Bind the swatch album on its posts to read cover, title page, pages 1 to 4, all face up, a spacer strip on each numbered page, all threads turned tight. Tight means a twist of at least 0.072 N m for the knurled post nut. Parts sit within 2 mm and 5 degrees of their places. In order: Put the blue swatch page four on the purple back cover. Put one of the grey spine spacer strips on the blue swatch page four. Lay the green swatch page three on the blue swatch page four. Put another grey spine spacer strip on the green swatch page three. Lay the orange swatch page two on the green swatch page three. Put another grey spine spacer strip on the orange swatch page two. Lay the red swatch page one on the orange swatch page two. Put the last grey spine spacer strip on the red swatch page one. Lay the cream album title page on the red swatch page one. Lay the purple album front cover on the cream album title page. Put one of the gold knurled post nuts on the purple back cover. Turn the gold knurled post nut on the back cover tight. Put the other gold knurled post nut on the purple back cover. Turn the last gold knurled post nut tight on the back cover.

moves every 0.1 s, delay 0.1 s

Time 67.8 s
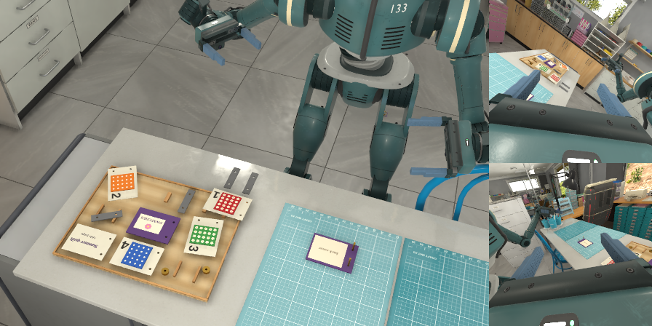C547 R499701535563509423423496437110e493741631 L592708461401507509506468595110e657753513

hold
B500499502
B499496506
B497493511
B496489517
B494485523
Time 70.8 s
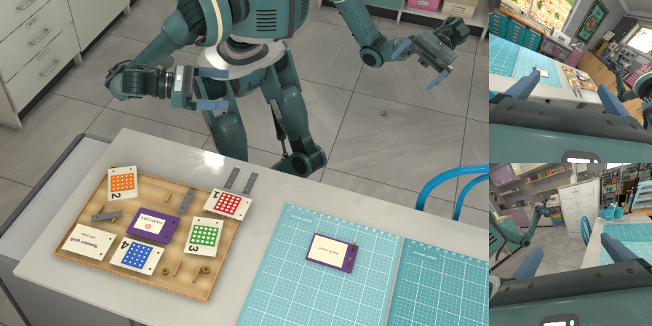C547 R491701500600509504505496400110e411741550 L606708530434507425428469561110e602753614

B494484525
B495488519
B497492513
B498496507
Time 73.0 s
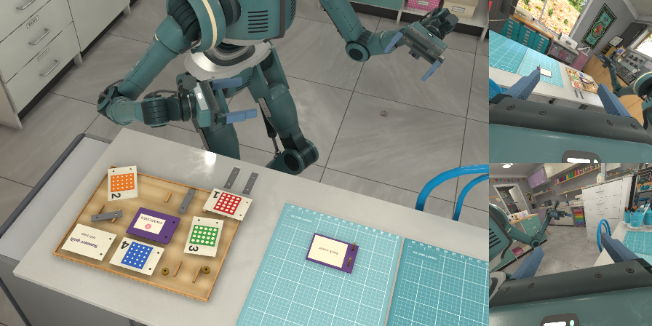C547 R504701495595503530530497405110e412740529 L604708536440507421423468556110e595753619

R522505496501492501500
R523507495501493502500e505487473
R523509493501493503500e504484473
R522512492501494505500e505482474
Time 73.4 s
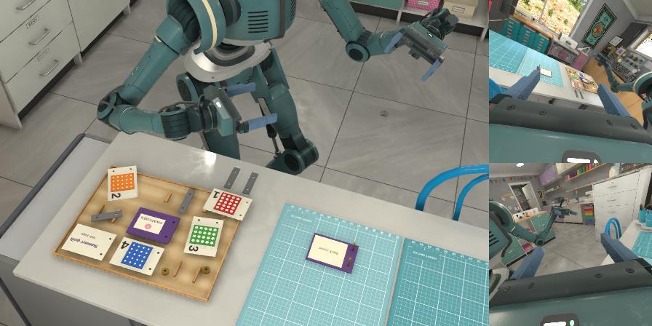C547 R514704493591504541541500409110e415736518 L604708536440507421423468556110e595753619

R520515491501495506500e505480475
R518518489500497507500e504479477
R515520487500498508500e502477479
R511523484499499509500e501474481
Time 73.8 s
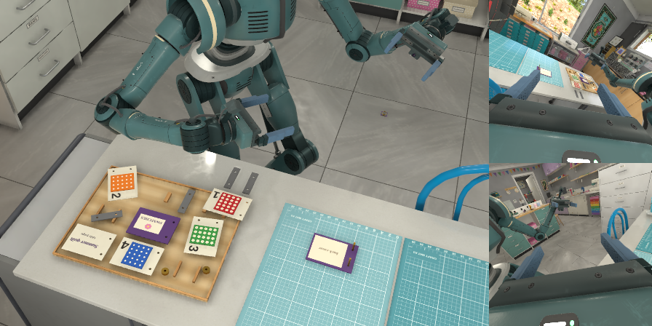C547 R522710489587512548548504412110e417728507 L604708536440507421423468556110e595753619

R506525480499501510500e499472483
R501527476498503511500e498472486
R495528472498505511500e496471489
R488528469498507511500e495471492
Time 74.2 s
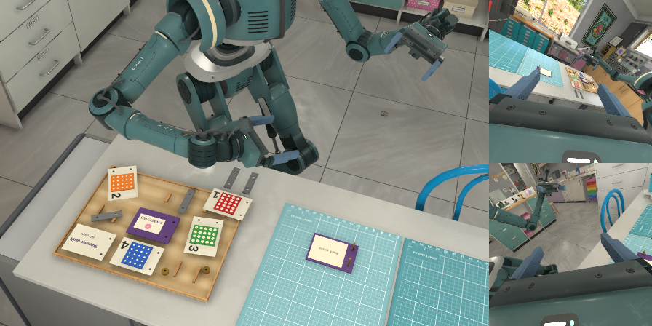C547 R525721480585526546545510411110e417717499 L604708536440507421423468556110e595753619

R481529466497508512500e493471495
R475527464496509512500e492472498
R468526462496510512500e491473501
R461524462496511511500e490474503
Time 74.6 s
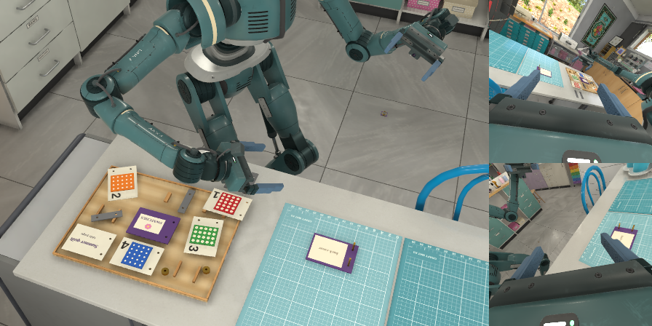C547 R516733465584542534532512406110e415705497 L604708536440507421423468556110e595753619

R455522462496513511500e489476505
R450520463496513511500e488480508
R446518466497513510500e488483510
R444516470497514509500
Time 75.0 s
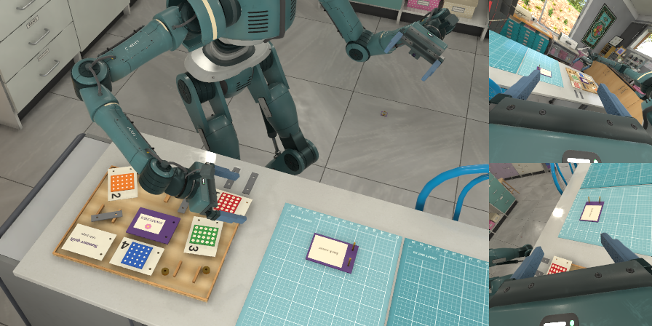C547 R497742449581556516513510401110e410695499 L604708536440507421423469556110e595753619

R443515473497514508500
R443513477497513508500e489488512 Le500500500
R443511481497512507500e489490513
R442510484497512507500e487492514
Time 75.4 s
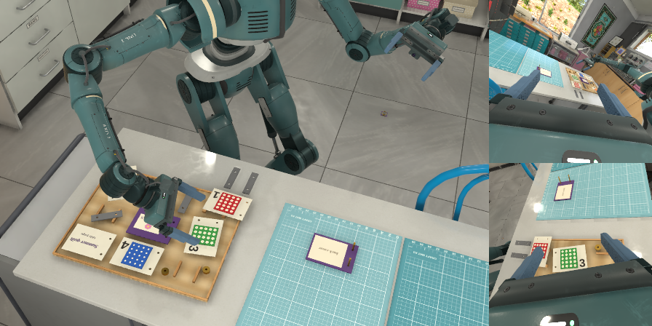C547 R474748438576565499493507400110e406688504 L604708536440507421423468556110e595753619

R444511489498511507500e489494513
R453509493499510505500e491496512
R457508496499509504500e492496511
R462507498499508504500e492499510
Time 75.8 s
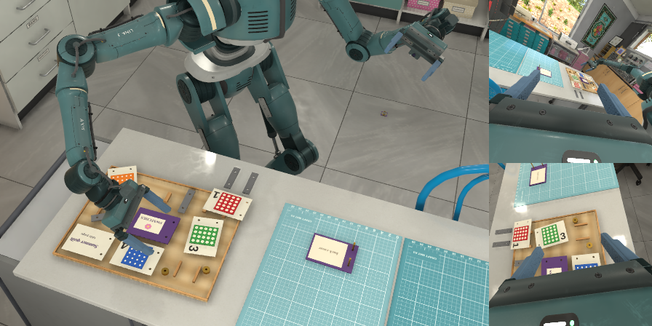C547 R451752433569571485476503403110e401686509 L604708536440507421423468556110e595753619

R468506499499507503500
R475505499500505503500
R481504500500504502500
R488502500
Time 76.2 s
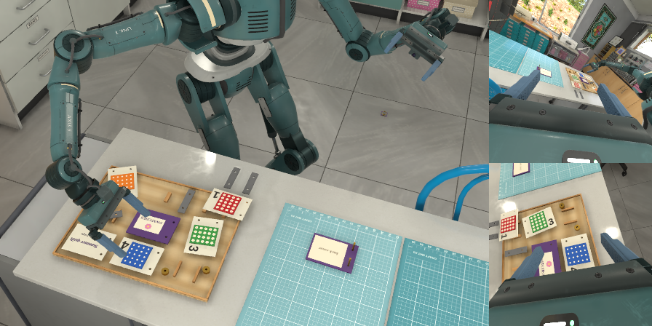C547 R438755432564574478468500405110e399685513 L604708536440507421423468556110e595753619

R493501501500501501500
hold
hold
R500505500500500500474
